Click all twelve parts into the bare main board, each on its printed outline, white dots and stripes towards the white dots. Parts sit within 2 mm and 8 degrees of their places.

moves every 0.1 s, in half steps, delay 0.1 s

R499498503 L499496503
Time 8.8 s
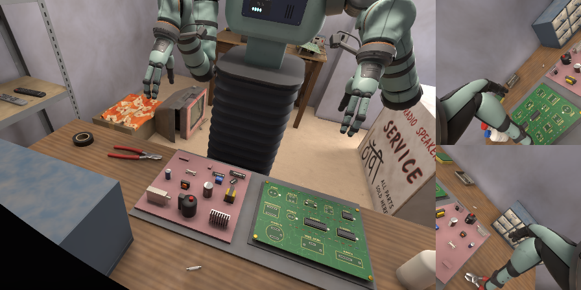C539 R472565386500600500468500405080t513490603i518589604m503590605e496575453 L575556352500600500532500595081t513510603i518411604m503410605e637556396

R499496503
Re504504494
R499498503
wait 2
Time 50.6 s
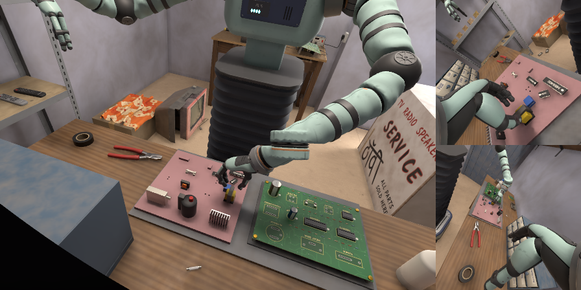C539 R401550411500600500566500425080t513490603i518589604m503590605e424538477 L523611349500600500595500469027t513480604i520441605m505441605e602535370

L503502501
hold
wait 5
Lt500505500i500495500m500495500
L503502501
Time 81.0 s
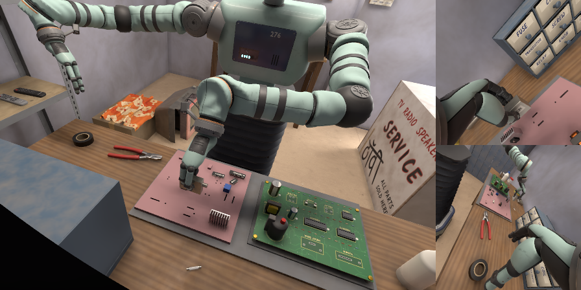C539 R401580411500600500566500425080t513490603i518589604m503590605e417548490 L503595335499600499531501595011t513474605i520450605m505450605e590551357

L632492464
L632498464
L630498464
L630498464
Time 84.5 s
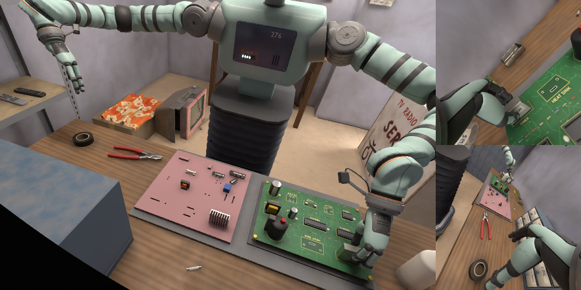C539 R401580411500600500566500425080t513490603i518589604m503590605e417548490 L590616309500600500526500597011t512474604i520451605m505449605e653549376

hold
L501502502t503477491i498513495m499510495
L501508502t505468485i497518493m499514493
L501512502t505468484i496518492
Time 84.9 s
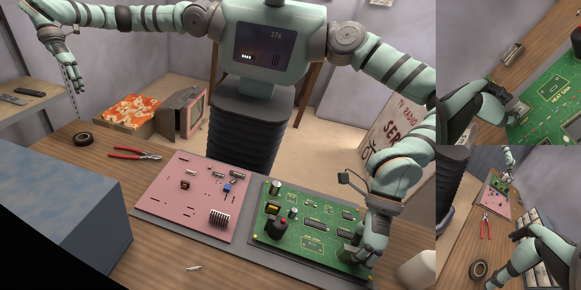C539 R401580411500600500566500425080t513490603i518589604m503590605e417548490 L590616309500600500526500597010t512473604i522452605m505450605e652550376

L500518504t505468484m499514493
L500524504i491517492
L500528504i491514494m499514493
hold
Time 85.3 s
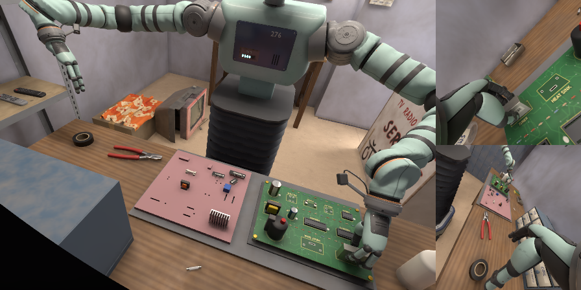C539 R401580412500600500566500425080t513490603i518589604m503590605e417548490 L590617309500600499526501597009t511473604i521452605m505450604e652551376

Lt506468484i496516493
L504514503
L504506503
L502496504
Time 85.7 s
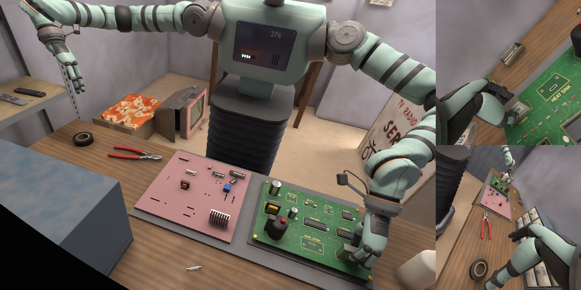C539 R401580411500600500566500425080t513490603i518589604m503590605e417548489 L590617309500600500526500597009t512473604i524452605m506451604e652551376

L500490504
L500488504
L500486504
hold
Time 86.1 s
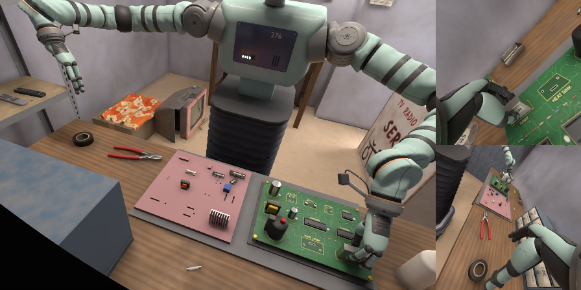C539 R401580411500600500566500425080t513490603i518589604m503590605e417548490 L591616309500600500526500597010t512473604i525452605m506450605e653550376

hold
L497492504t503474490i493513495m499511495
L497496504t501491498i497504499m499504499
L500498504t500501500i501500500m500499500
Li502499500
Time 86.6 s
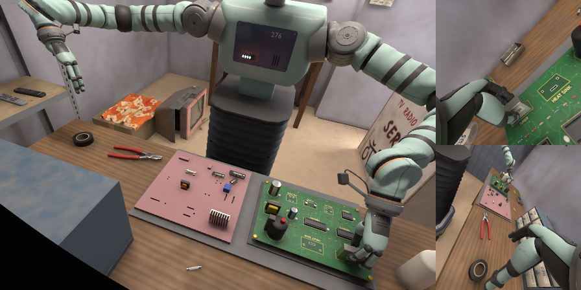C539 R401580411500600500566500425080t513490603i518589604m503590605e417548490 L590616309500600500526500597012t512475605i524451606m506449606e653550376

L499494503t500502499i501499499m500499499
L499488503t500502499i500498499m500498499
L493476504t501505500i500493499m500495500
L479464508t501505500i499491499m500493500
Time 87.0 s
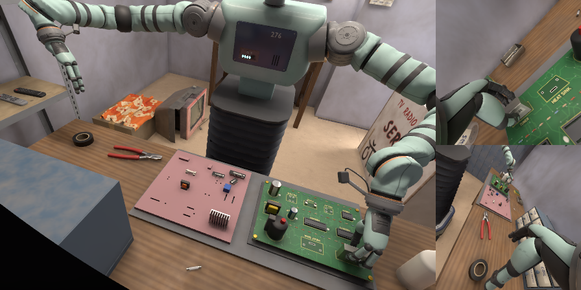C539 R401580411500600500566500425080t513490603i518589604m503590605e417548490 L589614309500600500526500597018t512478604i525447605m506446605e653549376

L455454513t501503500i497493500m499495500
L432450520500502500500t500501500i497497500m499498500
L404456528i496500501e453502463
L386466532500502500500e433512455
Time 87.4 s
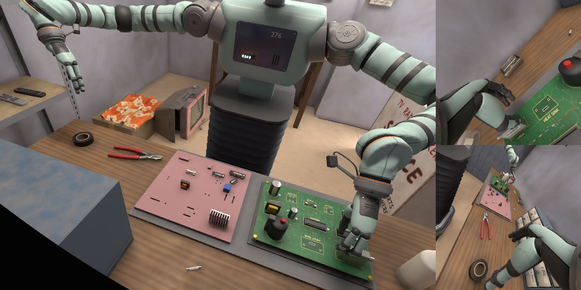C539 R401580411500600500566500425080t513490603i518589604m503590605e417548490 L575604313500600500527500596027t513481604i522441605m505441605e646548370

L378480534500504500500e419522453
L374490534
L375496536500502500500
L375498536
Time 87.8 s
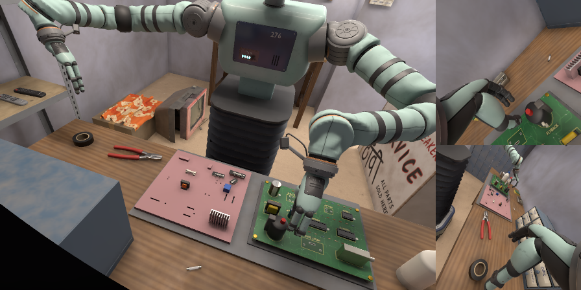C539 R401580411500600500566500425080t513490603i518589604m503590605e417548490 L547602320500600500529500596026t513481604i520441606m505441605e627553361

L379504536501504502500
L387510534
L407518528498502501500
L428522522498502501500
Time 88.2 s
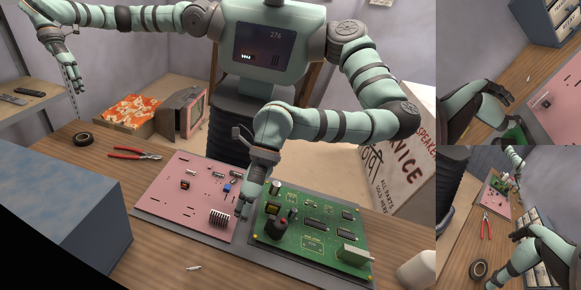C539 R401580411500600500566500425080t513490603i518589604m503590605e417548490 L522605327500600500530499595026t513481604i520442606m505441605e604559358

L457522512
L481516507
L496510504
L499504503
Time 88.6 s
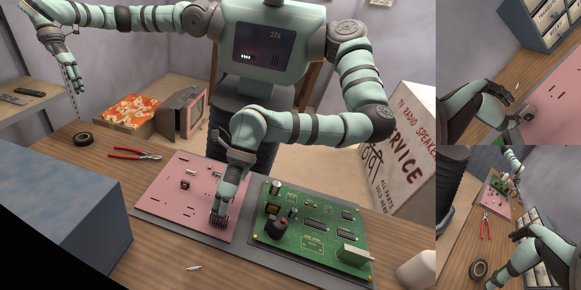C539 R401580411500600500566500425080t513490603i518589604m503590605e417548490 L515609329500600500531500595026t513481604i520442606m505441605e598561359

hold
L503498501
hold
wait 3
L504496500
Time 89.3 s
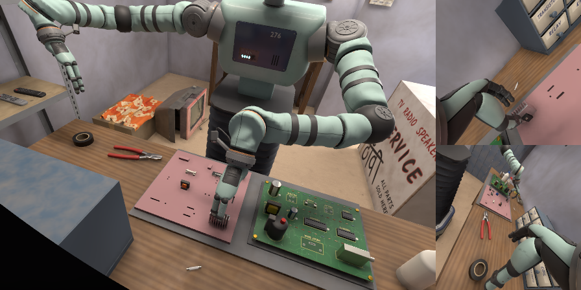C539 R401580411500600500566500425080t513490603i518589604m503590605e417548490 L515610329500600500531500595026t513481604i520442606m505441605e598562359

hold
hold
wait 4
L503500501
L503502501
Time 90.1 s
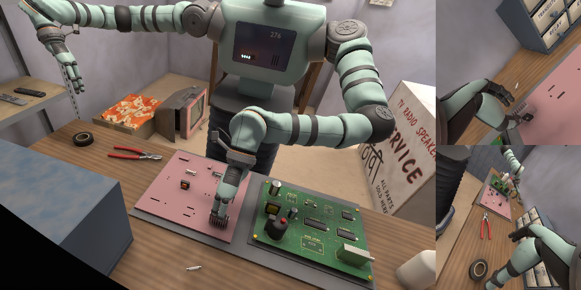C539 R401580411500600500566500425080t513490603i518589604m503590605e417548490 L516610329500600500531500595026t513481604i520442606m505441605e598562359

L501506502
L500512500
L502516499e495502503
L502518499
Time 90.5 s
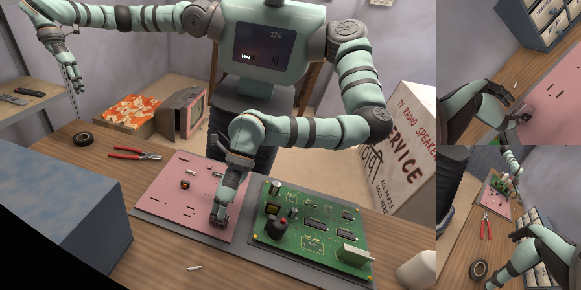C539 R401580411500600500566500425080t513490603i518589604m503590605e417548490 L515613328500600500531500595026t513481604i520442606m505441605e597563360

L503518501
L503516501
L501508502
L501502502
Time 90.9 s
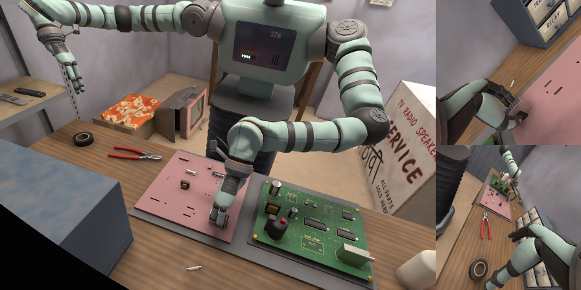C539 R401580411500600500566500425080t513490603i518589604m503590605e417548490 L515617328500600500531500595026t513481604i520442606m505441605e597564360

hold
hold
Lt500498501i500504500m500502501
Lt500496501i500506500m500504501
Lt500495500i500506500m500505500
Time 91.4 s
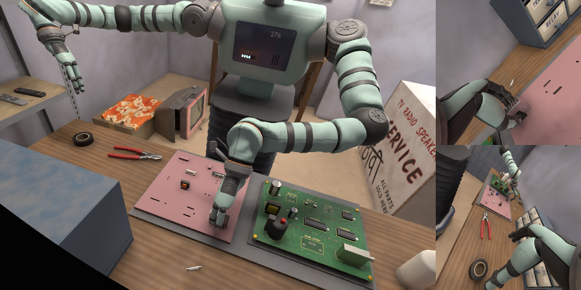C539 R401580411500600500566500425080t513490603i518589604m503590605e417548490 L515617328500600500531500595024t513480605i520444606m505442606e597564360

Lt500494500i500506500m500506500
Lt500494500i500506500m500506500
Lt500495500i500506500m500506500
Lt500494499i500501499m500506499
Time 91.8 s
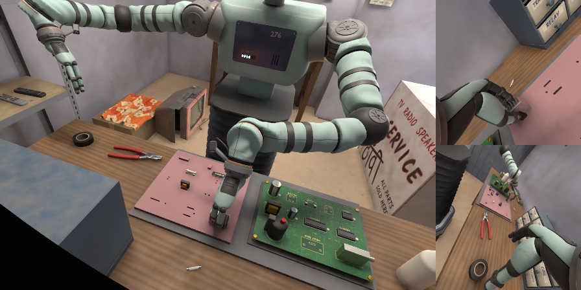C539 R401580411500600500566500425080t513490603i518589604m503590605e417548490 L515617328500600500531500595012t513474605i521450606m505450606e597564360

Li499504499m500502499
Lt501489497i499506498m500504498
Lt502485495i498508497m499506496
Lt502485495i498508497
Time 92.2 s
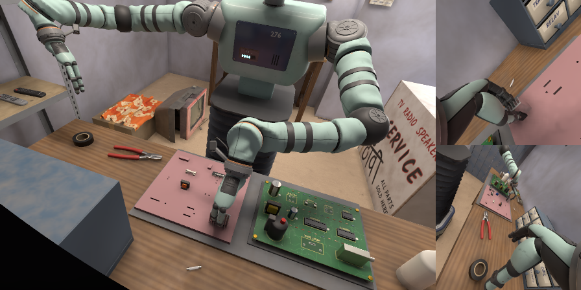C539 R401580411500600500566500425080t513490603i518589604m503590605e417548490 L515617328500600500531500595010t512473605i520451606m505450606e597564360

L503494501
L503488501
L503476501
L505462502
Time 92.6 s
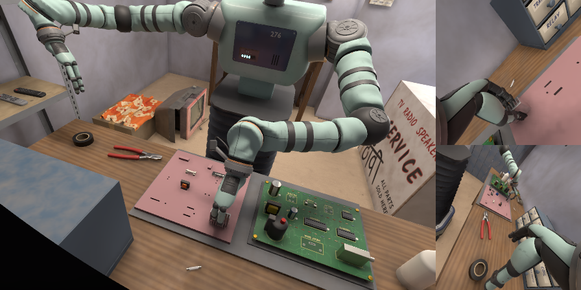C539 R401580411500600500566500425080t513490603i518589604m503590605e417548490 L515616328500600500531500595009t513473605i520451606m505451605e597564360

L519446497
L537436493
L561434488
L587434481e581458491
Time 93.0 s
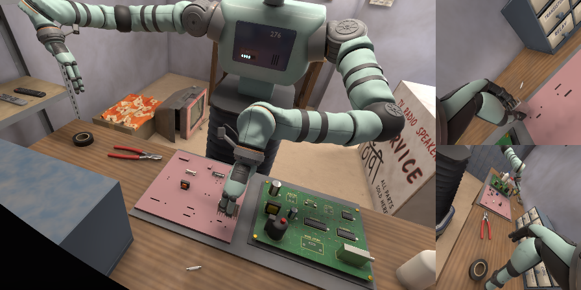C539 R401580411500600500566500425080t513490603i518589604m503590605e417548490 L523602326500600500531500595009t513473605i520451606m505451605e605557358

L611444476e601456501
L624458472500502500500
L628476470
L627494472
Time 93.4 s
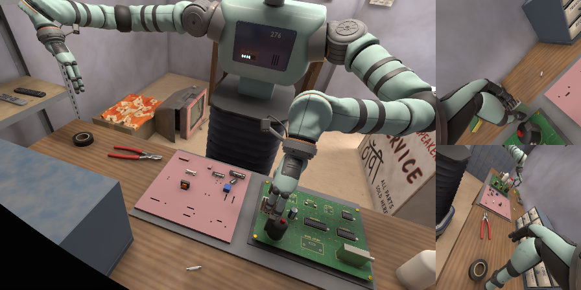C539 R401580411500600500566500425080t513490603i518589604m503590605e417548490 L544594321499600500532501595009t513473605i520451606m505451605e623551359

L615512474
L597528479
L567538487
L540544491
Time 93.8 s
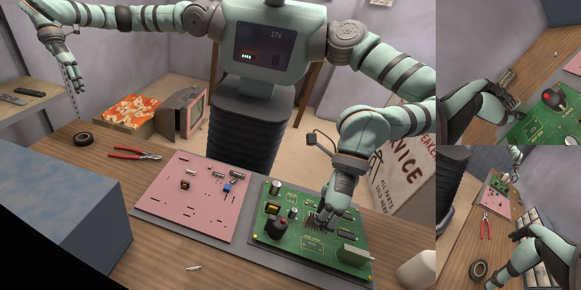C539 R401580411500600500566500425080t513490603i518589604m503590605e417548490 L568599316499600500532500595009t513473605i520451606m505451605e644548369

L521546496
L507544501t501486495m500506498
L501536502
L503524501
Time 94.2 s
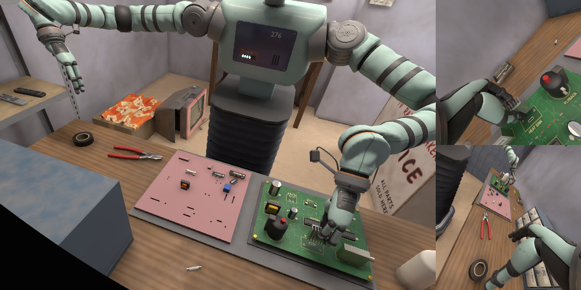C539 R401580411500600500566500425080t513490603i518589604m503590605e417548490 L571608315500600500532500595009t512473605i520451606m505450605e645552370

L501514502
L501506502
hold
hold
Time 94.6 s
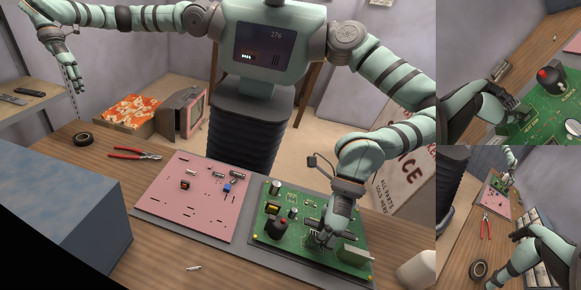C539 R401580411500600500566500425080t513490603i518589604m503590605e417548490 L571612315500600500532500595009t512473604i520451606m505450606e645554371

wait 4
L501498502502500499500
L500500500504498498500
L501502497506496499500
L501504497508496498500
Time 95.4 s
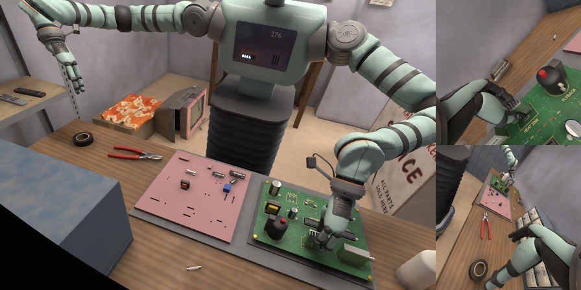C539 R401580411500600500566500425080t513490603i518589604m503590605e417548490 L571612315500600502531498595009t512473604i520451606m505450606e644554370

L500504500506498499500
L501504502
L501504502
hold
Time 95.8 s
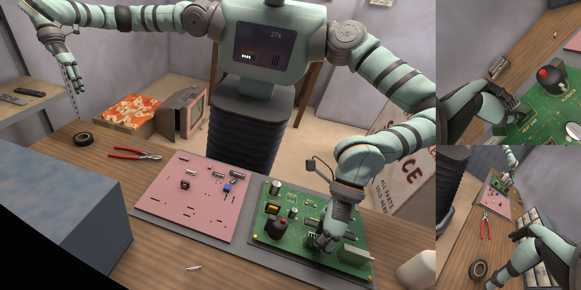C539 R401580411500600500566500425080t513490603i518589604m503590605e417548490 L570614315501600506530494595009t512473604i520451606m505450606e642555369

hold
hold
L503502501t502478491i498512495m500510495
L503508501t504469484i497517492m499515492
L503512501t504468484
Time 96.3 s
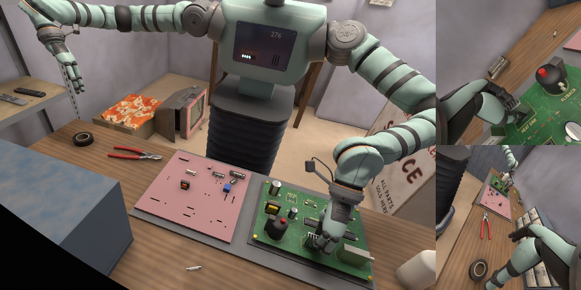C539 R401580411500600500566500425080t513490603i518589604m503590605e417548490 L570614315501600505530495595008t512472604i521452605m504451605e642555369

L503520501
L504524503
L504530503
hold
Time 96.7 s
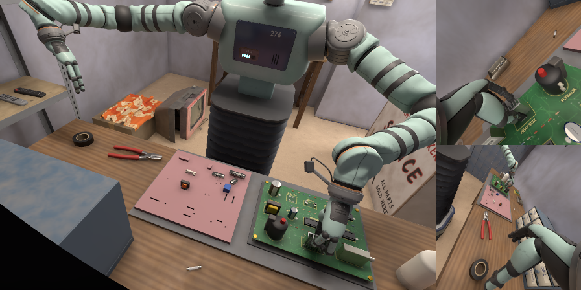C539 R401580412500600500566500425080t513490603i518589604m503590605e417548490 L570615315501600505530495595008t511473604i522453605m500452605e642556369

hold
L505518502
L504510503
L504500503
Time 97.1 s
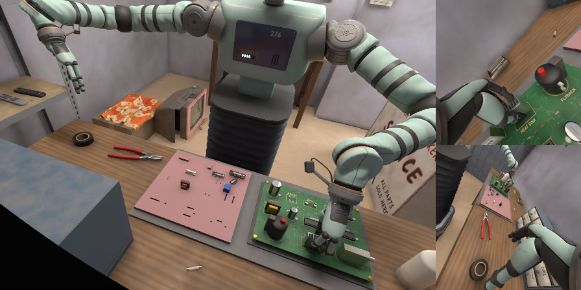C539 R401580411500600500566500425080t513490603i518589604m503590605e417548489 L570615315501600506529494595008t511473604i522453605m500452605e642556369

L504492503
L504490503
L504488503
hold
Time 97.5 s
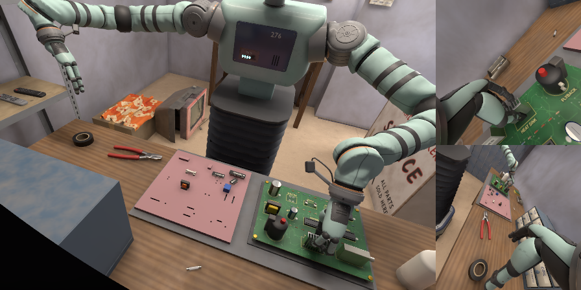C539 R401580411500600500566500425080t513490603i518589604m503590605e417548490 L570614315501600506530494595008t512473604i522453605m500452605e642555369

hold
L502494504t503474489i496512495m504512494
L501496502t501491498i498504499m502504499
L501496502t500501500i500499500m499500500
Lt500501500m497499500
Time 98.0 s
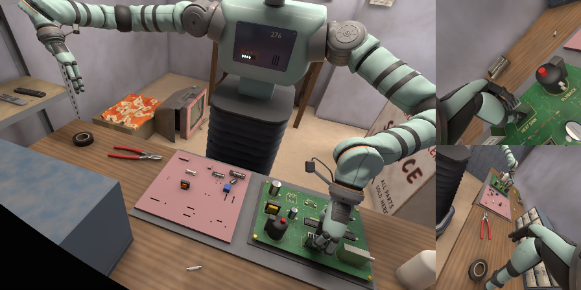C539 R401580411500600500566500425080t513490603i518589604m503590605e417548490 L571614315501600505530495595010t512474605i522452606m502451605e642555369

L501494502t500502499i500499499m498499499
L503490501t500502499i500498499m499498499
L504482503t500504500i500493500m500494500
L502474504i499493500m502493500
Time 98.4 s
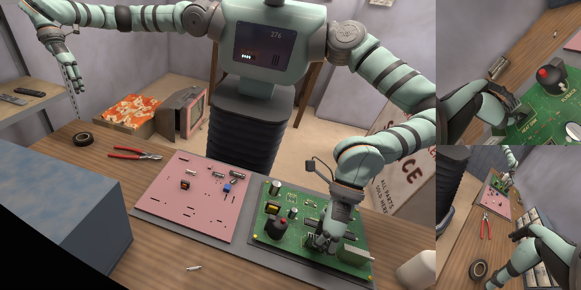C539 R401580411500600500566500425080t513490603i518589604m503590605e417548490 L571614314501600506530494595014t512476604i522450605m500449605e642555369

L501468502t501502500m504496500
L502468499t501500500i498498500m503499500
L503478501m503500500
L501488502
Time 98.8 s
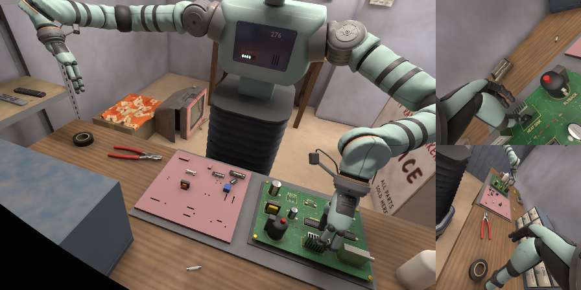C539 R401580411500600500566500425080t513490603i518589604m503590605e417548490 L571607315501600505530495595023t513478604i521443605m503443605e643551369

hold
L501496502m501500500
hold
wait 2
Lt500503501i500496502m500503498
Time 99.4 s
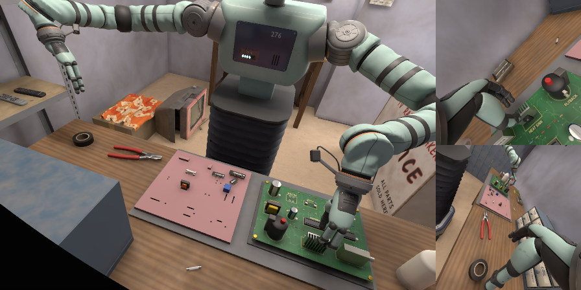C539 R401580411500600500566500425080t513490603i518589604m503590605e417548490 L570606315501600506530494595022t513478604i520443605m505443605e643551369

Lt500513502i498485503m499514489
Lt500524501i495475500m499519474
Lt500527498i494475497m500515464
Lt500520497i495483496m501506471
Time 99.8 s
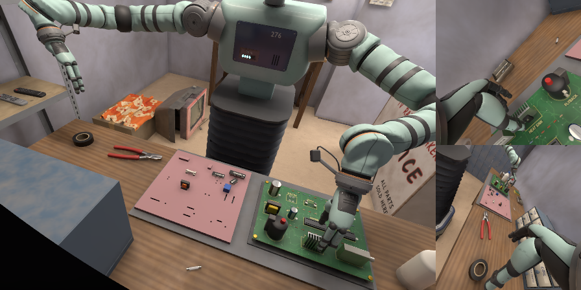C539 R401580411500600500566500425080t513490603i518589604m503590605e417548490 L570606315501600506530494595041t513496606i517423607m504461585e643551369

Lm501501487
Lm500500495
hold
Lt500498501i499503501
L497494504t500492501i499508501
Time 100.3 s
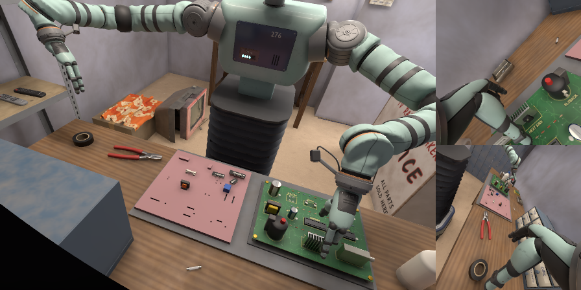C539 R401580411500600500566500425080t513490603i518589604m503590605e417548490 L570606315501600506530494595060t513510603i513411604m505464563e643551369

L490492507t500489501i500511501
L471486519t500489500i500512500e482496487
L450480529t500491500i500512500
L425482542498500501500t500495499i500513500
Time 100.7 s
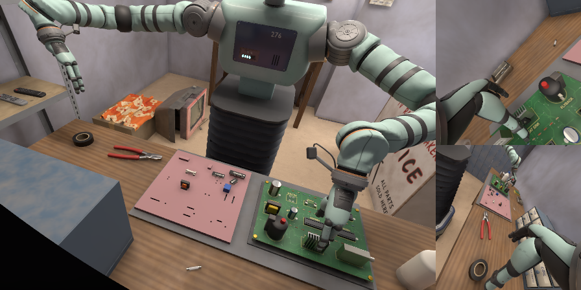C539 R401580411500600500566500425080t513490603i518589604m503590605e417548490 L567605317501600506530494595044t513500606i513423605m505464563e642551368

L403486553t500496498i500513500
L391490559497500499500t500491499i500505500
L385494562496500500500t500490500i500505500
L384496562t500497500i500501500
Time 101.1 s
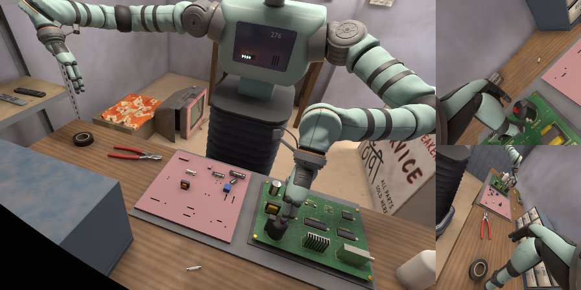C539 R401580411500600500566500425080t513490603i518589604m503590605e417548490 L547603327501600504530496595029t513492604i513437605m505464563e628554361

L386498563t500495500i501509499m500500499
L386502563498502501500t500499500i500502500
L388508562496502502500t500496500
L390516562t500496500i500502500e383514516
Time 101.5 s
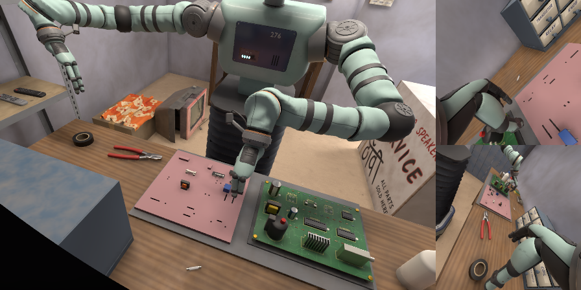C539 R401580411500600500566500425080t513490603i518589604m503590605e417548490 L521603340501600502530497595020t513486604i513442605m505464562e603559358

L395524559t501486498i501513497m500500498
L410530549496500502500t500499500i500499500m500499501
L432532538t499501501
L459528525t499504501
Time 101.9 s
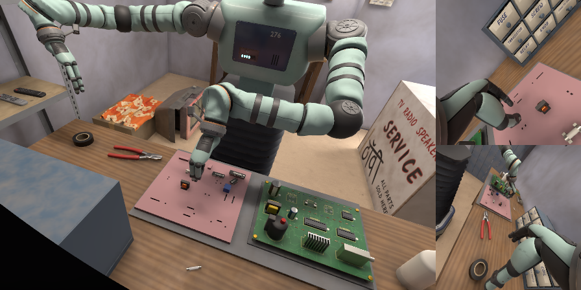C539 R401580411500600500566500425080t513490603i518589604m503590605e417548490 L498609352501600501530499595009t513477604i514448604m505464561e579563363

L479522512
L494514505
L501506502
L503500501
